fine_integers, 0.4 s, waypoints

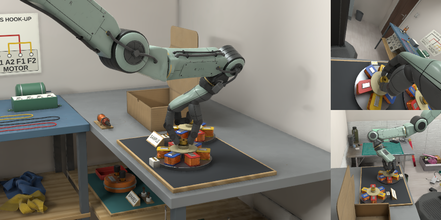R 642 12 84, 0 0 -100, -51 86 0, 19, tips 20 36 148, 31 74 150, 8 75 149, -13 48 76. Camera -393 -1033 550, 66 71 -25, 73 -68 0
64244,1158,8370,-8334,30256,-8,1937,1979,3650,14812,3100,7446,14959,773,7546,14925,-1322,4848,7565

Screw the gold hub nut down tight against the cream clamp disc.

64244,1170,8241,-77,31419,-24,408,2079,4943,14463,2996,6756,14763,793,6871,14724,-1321,4953,7071
